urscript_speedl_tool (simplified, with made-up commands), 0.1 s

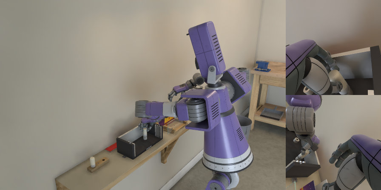R 202 678 1642, -35 93 14, -92 -31 -24, 44, tips 15 17 124, 24 76 125, 6 76 125, -10 40 66. L -8 852 1558, -20 97 17, 96 23 -19, 20, tips 16 -30 124, 24 -65 125, 6 -64 125, -10 -42 58. Base. Camera 941, -1 36 93, 100 3 0

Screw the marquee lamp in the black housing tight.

right: speedl(in_tool([0.000, 0.000, 0.000, 0.00, 0.00, 0.00]), a=5)
right: rq_move(138)
right: set_thumb([0.000, 0.000, 0.000])
right: set_index([0.000, 0.000, 0.000])
right: set_middle([0.000, 0.000, 0.000])
right: set_ring([0.000, 0.000, 0.000])
left: speedl(in_tool([0.000, 0.000, 0.000, 0.00, 0.00, 1.99]), a=5)
left: rq_move(242)
left: set_thumb([0.000, 0.000, 0.000])
left: set_index([-0.006, 0.011, -0.003])
left: set_middle([0.000, 0.000, 0.000])
left: set_ring([0.000, 0.000, 0.000])
set_base([0.000, 0.000, 0.00])
